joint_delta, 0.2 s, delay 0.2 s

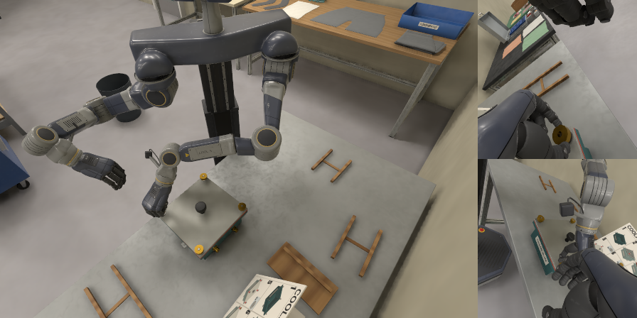R joints 107 70 -69 95 110 -109 -80, 266 -435 242, 0 -1 -100, 26 97 -1, 40, tips 15 19 124, 21 74 126, 4 74 125, -13 75 122, -28 76 109. L joints -29 72 -85 65 43 -61 52, 358 -310 132, 0 0 -100, -63 77 0, 13, tips 14 -27 124, 15 -65 126, 7 -44 68, -10 -41 61, -22 -41 55. Torso joints 674. Base. Camera 855 -88 916, -64 10 -76, 22 97 -5

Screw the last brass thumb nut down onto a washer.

R500500500500500500500501t500500500i500499500m500500500r500500500l500500500 L500499500500500500500487t494486497i506514496m500500500r500500500l500500500 B500500500
